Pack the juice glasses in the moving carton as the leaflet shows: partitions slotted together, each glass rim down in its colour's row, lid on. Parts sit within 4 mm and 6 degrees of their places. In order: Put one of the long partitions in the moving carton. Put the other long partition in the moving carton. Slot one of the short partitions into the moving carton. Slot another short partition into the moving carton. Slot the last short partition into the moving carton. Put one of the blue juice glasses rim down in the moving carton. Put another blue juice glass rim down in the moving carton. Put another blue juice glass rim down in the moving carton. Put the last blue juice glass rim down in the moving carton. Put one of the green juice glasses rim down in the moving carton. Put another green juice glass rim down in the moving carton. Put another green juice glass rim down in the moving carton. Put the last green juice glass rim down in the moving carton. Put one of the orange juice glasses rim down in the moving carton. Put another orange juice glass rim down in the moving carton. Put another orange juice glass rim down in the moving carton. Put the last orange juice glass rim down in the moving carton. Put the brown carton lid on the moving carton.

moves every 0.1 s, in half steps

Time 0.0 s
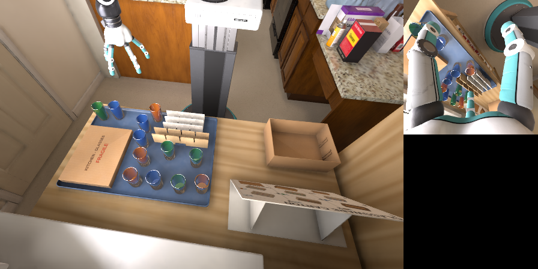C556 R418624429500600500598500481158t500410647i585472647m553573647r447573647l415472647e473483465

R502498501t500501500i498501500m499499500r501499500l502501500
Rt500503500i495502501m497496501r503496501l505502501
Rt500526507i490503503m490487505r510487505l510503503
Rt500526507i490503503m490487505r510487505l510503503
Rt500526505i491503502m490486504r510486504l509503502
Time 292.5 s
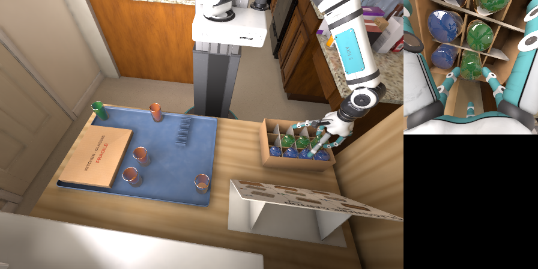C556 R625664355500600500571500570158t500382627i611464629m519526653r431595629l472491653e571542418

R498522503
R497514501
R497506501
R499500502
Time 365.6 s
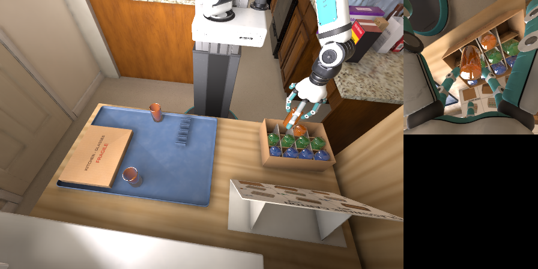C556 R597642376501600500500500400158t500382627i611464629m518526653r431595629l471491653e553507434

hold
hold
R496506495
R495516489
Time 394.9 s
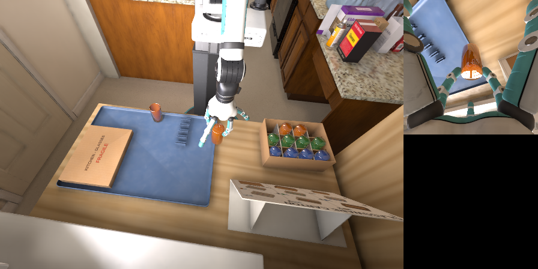C556 R519646358497600497498496400158t500382627i611464629m520526654r431595629l472492653e518505425

R624484516501508498500
R624486516501508498500
R622486515502508497500
R622484515501508496500
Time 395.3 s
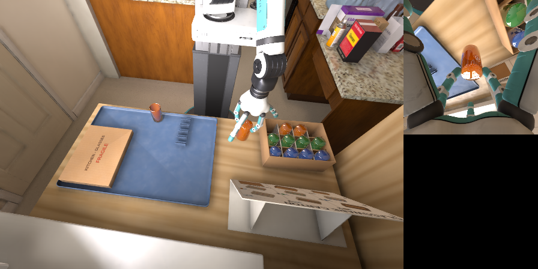C556 R547643361498600498492498400158t500382627i611464629m520526654r431595629l472492653e530504428

R624484516499508497500
R624484516501508498500
R623484518502508497500
R621484517502508497500
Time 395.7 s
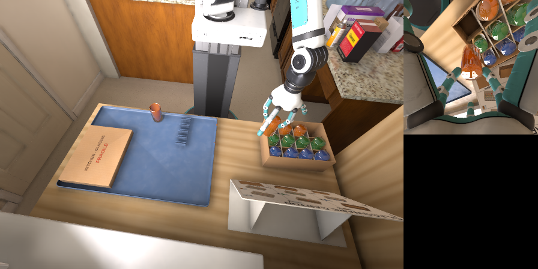C556 R574640364498600499486498401158t500382627i611464629m520526654r431595629l472492653e542505430

R622486515501508498500
R622486515499508497500
R623484518499508497500
R623482518502508497500
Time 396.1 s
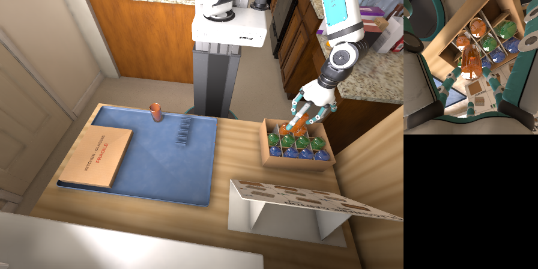C556 R601637368499600499479499402158t500382627i611464629m520526654r431595629l472492653e553509432

R621484517502506497500
R618488515499506497500
R600498512499506497500
R577510511501506498500
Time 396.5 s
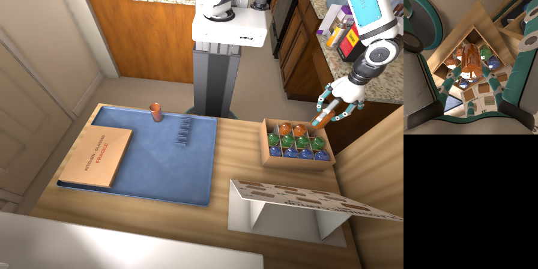C556 R625637370499600500474500403158t500382627i611464629m520526654r431595629l472492653e565517432

R540524508
R511532505
R497522501
hold
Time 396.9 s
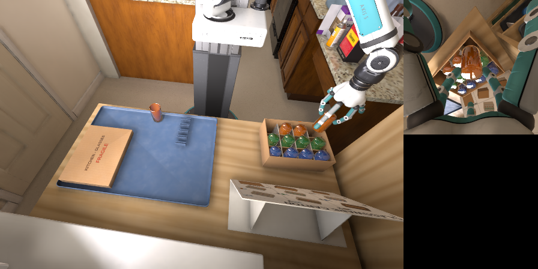C556 R629642371500600501474500404158t500382627i611464629m520526654r431595629l472492653e569522431

hold
R498496503
hold
hold
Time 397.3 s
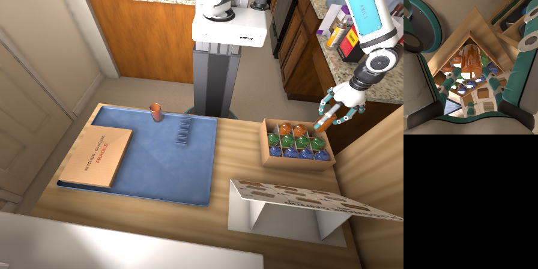C556 R629642371500600500474500404158t500382627i611464629m520526654r431595629l472492653e569522431

hold
hold
hold
R496496502
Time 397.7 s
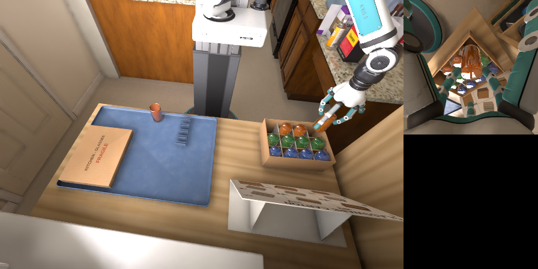C556 R629642371500600500474500404158t500382627i611464629m520526654r431595629l472492653e569522431

hold
hold
hold
R490504500498500499500
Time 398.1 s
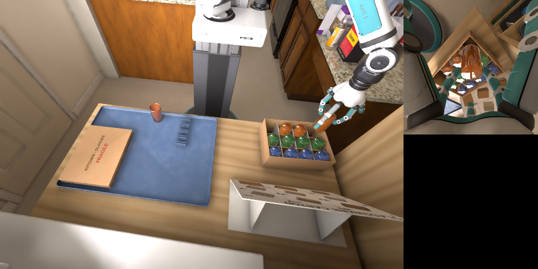C556 R628642371500600500474500404158t500382627i611464629m520526654r431595629l472492653e569522431

R484514499
R487522501
R498528503
R504526508
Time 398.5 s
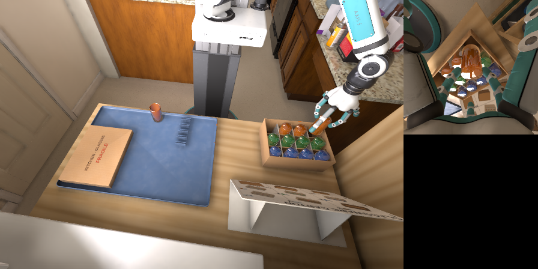C556 R627648370500600500474500404158t500382627i611464629m520526654r431595629l472492653e569523429

R506518509
R503508507
hold
hold
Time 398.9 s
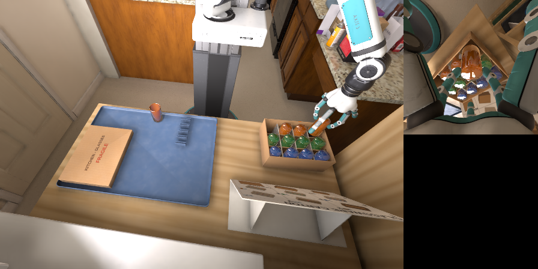C556 R628650371500600500474500404158t500382627i611464629m520526654r431595629l472492653e570525429

hold
hold
R501498503500498500500
R502502504
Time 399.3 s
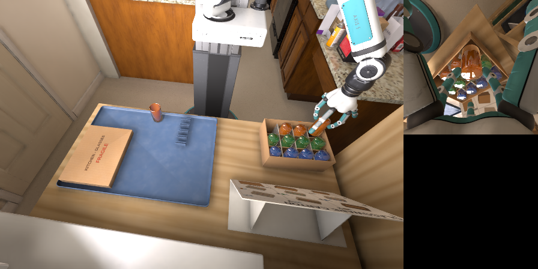C556 R628650371500600500475500403158t500382627i611464629m520526654r431595629l472492653e570525429

R501508503
R499512502
R499508502
hold
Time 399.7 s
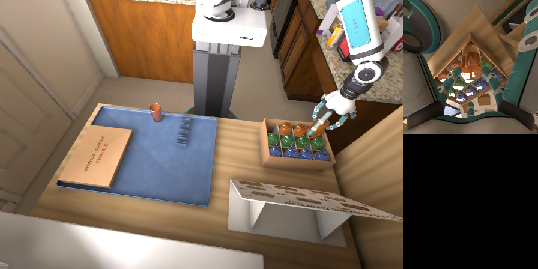C556 R628653371500600500475500403158t500382627i611464629m520526654r431595629l472492653e571527428

hold
R498496503
hold
hold
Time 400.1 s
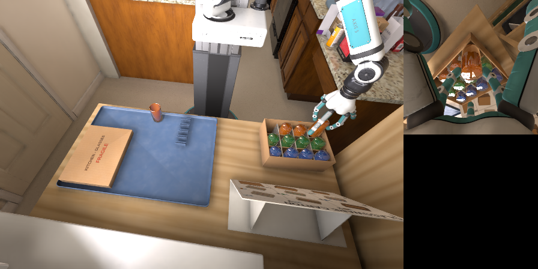C556 R628653371500600500475500403158t500382627i611464629m520526654r431595629l472492653e571527428

R498514503
R498532503
R498542503
R499544502
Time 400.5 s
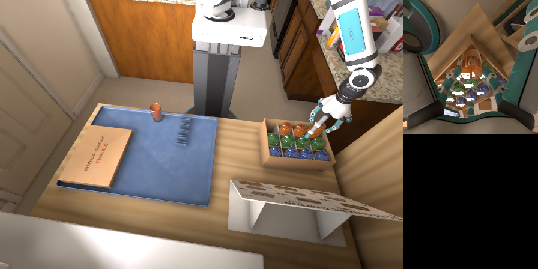C556 R628660371500600500475500403158t500382627i611464629m520526654r431595629l472492653e573530427

R499540502
R498534503
R498522503
R499514502
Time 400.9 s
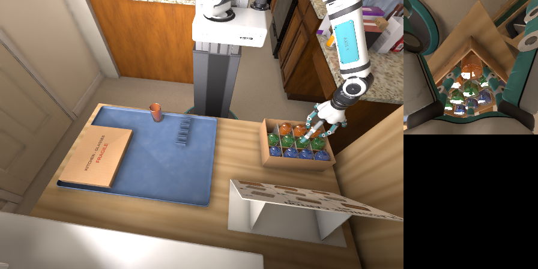C556 R628667371500600500475500403158t500382627i611464629m520526654r431595629l472492653e575535425

R499506502
R496502502
hold
hold
hold
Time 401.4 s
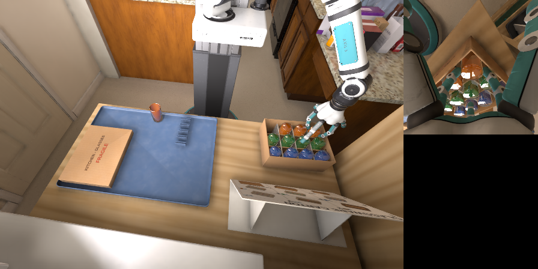C556 R628668371500600500475500403158t500382627i611464629m520526654r431595629l472491653e575536425

Rm497498499l503502499
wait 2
Rm500501500l499499500
Rl499498500
hold
